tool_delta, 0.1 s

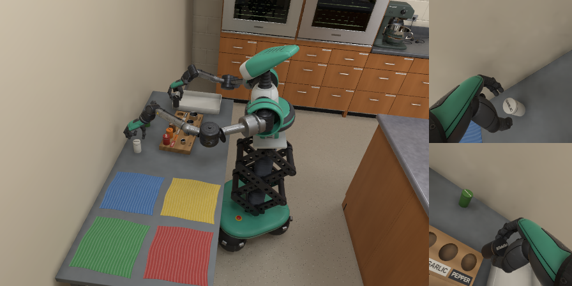R -175 1057 1768, 0 100 0, -98 0 20, 33, tips 15 22 124, 24 69 125, 7 70 125, -10 43 56, -22 42 51. L -354 1084 1382, 0 100 0, 100 0 -4, 58, tips 15 -10 125, 24 -84 125, 6 -83 125, -10 -40 66, -22 -39 59. Base. Camera 1190, 4 62 78, 100 -7 0

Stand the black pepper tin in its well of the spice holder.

R519473505500500499485t502519496i499491498m500491497r500500501l501500500 L500500500500500500501t500500500i500500500m500500500r500500500l501500499 B500500500
